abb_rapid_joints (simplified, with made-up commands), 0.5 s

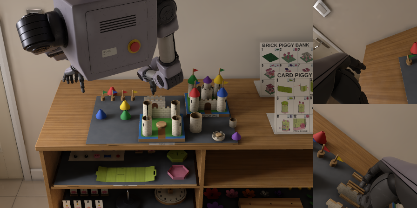R joints 6 15 65 -6 -40 37, 486 -453 110, 0 0 -100, 86 -51 0, 14, tips 15 32 124, 22 61 125, 5 61 125, -11 40 66, -27 38 59. L joints 53 -23 8 136 33 -135, 615 -96 184, 0 0 -100, -100 0 0, 96, tips 15 12 123, 26 -105 124, 5 -106 125, -16 -106 122, -40 -102 103. Torso joints 709. Base. Camera -1261 559 1251, 74 -43 -52, -51 -86 -1
T_ROB_R: MoveAbsJ [6.2,15.2,65.1,-6.4,-39.9,37.3], v10, fine, tool0;
T_ROB_R: g_MoveTo 14.2;
T_ROB_R: Set_thumb [15.1,32.1,124.2];
T_ROB_R: Set_index [21.7,61.2,125.1];
T_ROB_R: Set_middle [5.0,61.4,125.4];
T_ROB_R: Set_ring [-11.3,39.8,65.7];
T_ROB_R: Set_little [-27.1,37.6,59.3];
T_ROB_L: MoveAbsJ [53.1,-23.4,8.0,136.3,33.4,-134.6], v10, fine, tool0;
T_ROB_L: g_MoveTo 96.0;
T_ROB_L: Set_thumb [15.0,12.0,123.1];
T_ROB_L: Set_index [25.9,-105.4,124.4];
T_ROB_L: Set_middle [5.0,-106.2,125.3];
T_ROB_L: Set_ring [-16.1,-106.3,121.7];
T_ROB_L: Set_little [-39.7,-102.0,103.2];
Set_torso [708.9];
Set_base [0.0,0.0,0.0];

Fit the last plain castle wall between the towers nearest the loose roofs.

T_ROB_R: MoveAbsJ [12.9,12.9,47.7,-11.5,-29.2,40.0], v150, fine, tool0;
T_ROB_R: g_MoveTo 14.1;
T_ROB_R: Set_thumb [15.2,31.6,124.2];
T_ROB_R: Set_index [21.5,61.3,125.1];
T_ROB_R: Set_middle [5.0,61.5,125.3];
T_ROB_R: Set_ring [-11.3,39.7,65.8];
T_ROB_R: Set_little [-27.3,37.4,59.1];
T_ROB_L: MoveAbsJ [53.1,-23.4,8.1,136.3,33.4,-134.6], v10, fine, tool0;
